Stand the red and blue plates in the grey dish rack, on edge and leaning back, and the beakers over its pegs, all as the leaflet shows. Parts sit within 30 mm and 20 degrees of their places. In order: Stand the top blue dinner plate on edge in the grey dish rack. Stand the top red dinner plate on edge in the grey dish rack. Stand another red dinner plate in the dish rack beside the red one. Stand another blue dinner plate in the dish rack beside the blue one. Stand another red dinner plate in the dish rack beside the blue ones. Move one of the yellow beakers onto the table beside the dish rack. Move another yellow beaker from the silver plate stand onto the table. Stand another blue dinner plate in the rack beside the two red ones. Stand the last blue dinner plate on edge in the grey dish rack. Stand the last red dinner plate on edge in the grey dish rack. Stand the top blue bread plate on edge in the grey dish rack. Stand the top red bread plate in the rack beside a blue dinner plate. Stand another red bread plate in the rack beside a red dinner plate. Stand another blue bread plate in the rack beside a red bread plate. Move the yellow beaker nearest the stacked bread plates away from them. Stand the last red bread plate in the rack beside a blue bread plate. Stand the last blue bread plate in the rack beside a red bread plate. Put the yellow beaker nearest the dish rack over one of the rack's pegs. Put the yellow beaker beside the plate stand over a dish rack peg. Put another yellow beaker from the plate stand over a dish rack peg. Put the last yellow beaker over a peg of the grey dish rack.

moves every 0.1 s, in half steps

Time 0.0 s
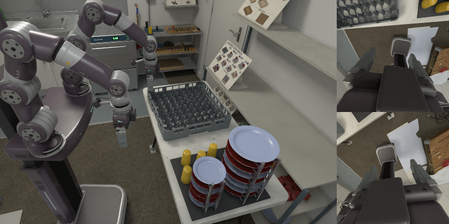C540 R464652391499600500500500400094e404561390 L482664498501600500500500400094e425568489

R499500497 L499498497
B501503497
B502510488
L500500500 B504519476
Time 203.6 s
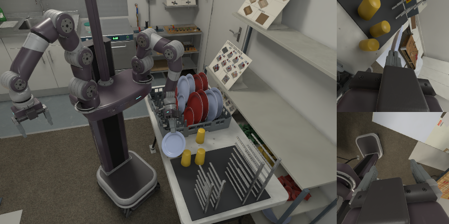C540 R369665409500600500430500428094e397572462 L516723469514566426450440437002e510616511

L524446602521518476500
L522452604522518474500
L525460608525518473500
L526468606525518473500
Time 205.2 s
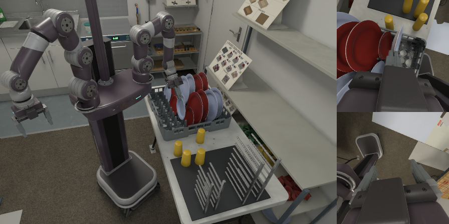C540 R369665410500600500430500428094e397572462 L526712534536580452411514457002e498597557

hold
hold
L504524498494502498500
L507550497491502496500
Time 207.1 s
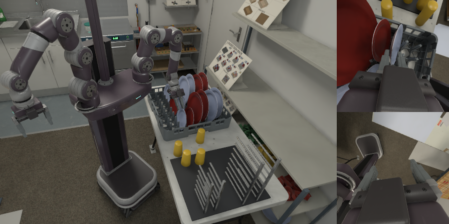C540 R369665410500600500430500428094e397572462 L529735534530578445410505458022e511621566

hold
hold
hold
L491478513
L486456529500498500500
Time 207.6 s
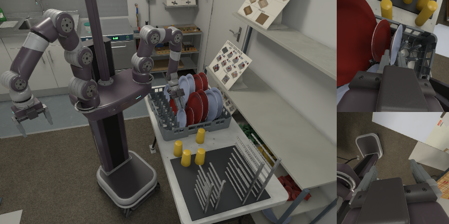C540 R369665410500600500430500428094e397572462 L529734535530578445410505458022e511619566

L490438529502492489500
L503436517504486479508
L521438490502482472500
L538448468501482469520
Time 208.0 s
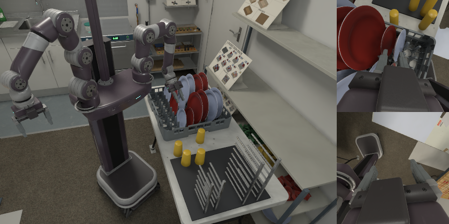C540 R368665410500600500430500428094e397572462 L529721538544575450415517450030e501609565

L554454447501482469500
L566458436500482471512e508490423
L575462430498484477500e521490418
L577470431500486486511e530488419
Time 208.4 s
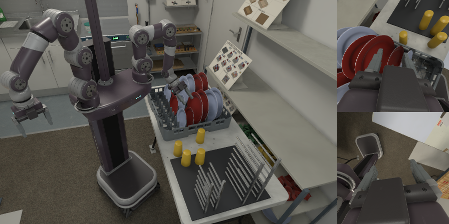C540 R369665409500600500430500428094e397572462 L543712526563565457426532440056e502606550

Re500502500 L578484429501486496500e532490416
L574500432502484508505
L562518436502480518500
L548528443502476523500
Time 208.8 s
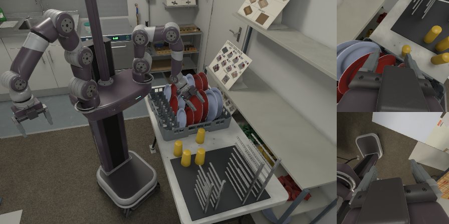C540 R369665409500600500430500428094e397572462 L558712512565568466433530432071e508605533

L529536449501476527500
L514538454502476530500
L500538460501476532500
L494538465499478531500
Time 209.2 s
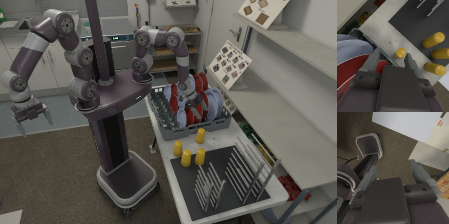C540 R369665409500600500430500428094e397572462 L562721502554581477441517421071e512607521

L491542470499478531500
L488546475500478529500
L489554481500478529500
L492560487500478526500
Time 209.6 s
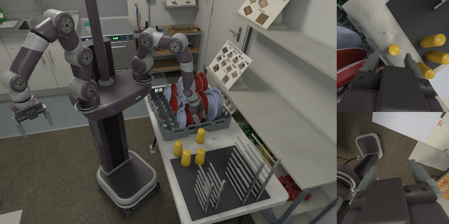C540 R369665409500600500430500428094e397572462 L560729497541590483450507413071e516613515

L496560492500482522500
L498552496501486517500
L501530498501492510500
L500510500
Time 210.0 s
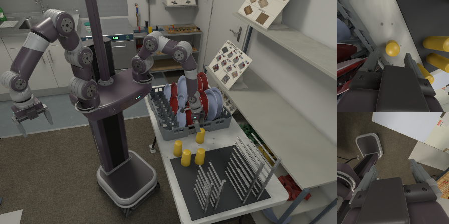C540 R369665409500600500430500428094e397572462 L560742495528595488461500408071e522621511

hold
hold
hold
hold
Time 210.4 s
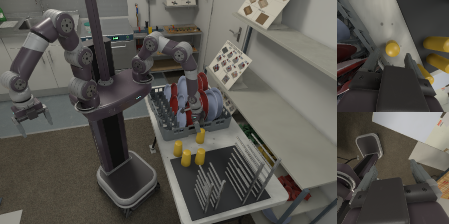C540 R369665409500600500430500428094e397572462 L559742495528595488462500408071e522621511

L508524498
L515548496
L516554494
L513546494
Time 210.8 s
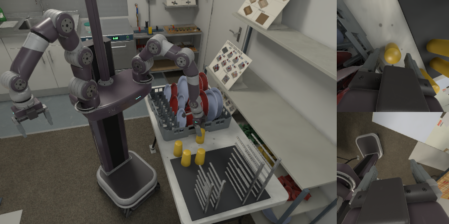C540 R369665409500600500430500428094e397572462 L562751494528595488461500408071e525628510

L511536495
L507528497
L503514499
hold
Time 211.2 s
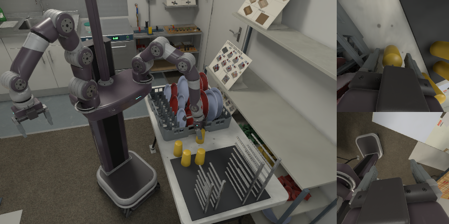C540 R369665409500600500430500428094e397572462 L564756493528595488461500408071e527635509

hold
L500498500498500499460
L500498500498500499460
L502498501500500500460
